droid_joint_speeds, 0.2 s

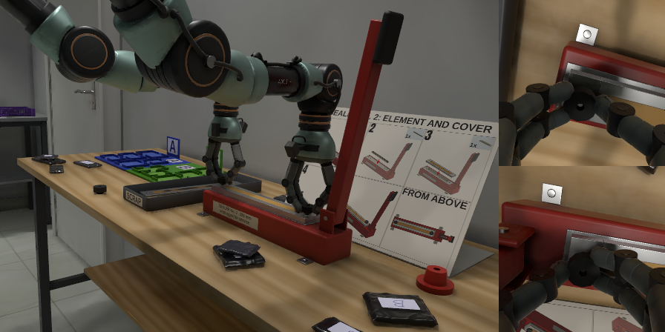R joints 41 -10 49 -8 -91 -96, 617 -144 89, 0 0 -100, -22 97 0, 16, tips 0 -18 145, 12 15 146, -12 15 146. L joints 42 -11 48 -8 -90 110, 619 132 89, 0 0 -100, 22 -98 0, 16, tips 0 18 144, 12 -15 146, -12 -16 146. Torso joints 821. Base. Camera -8 -686 324, 64 74 -19, 76 -65 4

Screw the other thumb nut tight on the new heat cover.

[0.00, 0.00, 0.00, 0.00, -0.01, 2.09, 0.99, 0.000, 0.000, 0.000, 0.000, 0.000, 0.000, 0.000, 0.000, 0.000, -0.01, 0.00, 0.02, 0.00, -0.01, -2.10, 0.99, 0.000, 0.000, 0.000, 0.000, 0.000, 0.000, 0.000, 0.000, 0.000, 0.000, 0.000, 0.000, 0.00]
